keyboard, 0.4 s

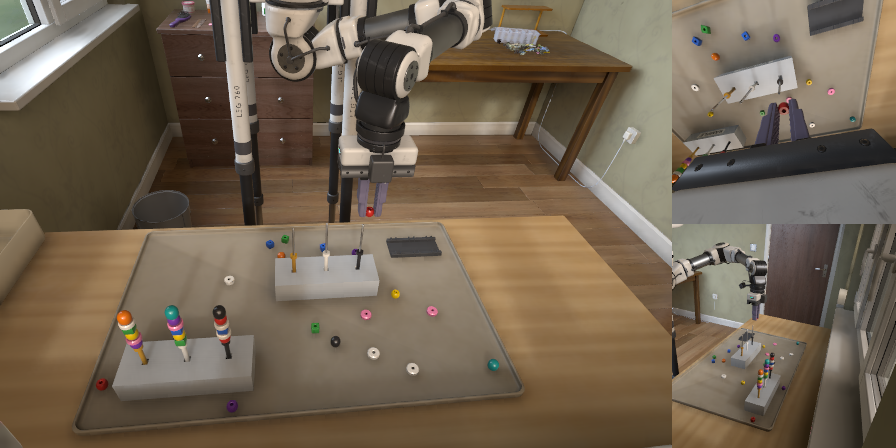R 76 392 524, 0 100 -1, 99 0 11, 15. Base. Camera 1366, 3 63 77, 100 -5 0

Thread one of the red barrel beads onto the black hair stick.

> a5 r2 w4 q1 x14
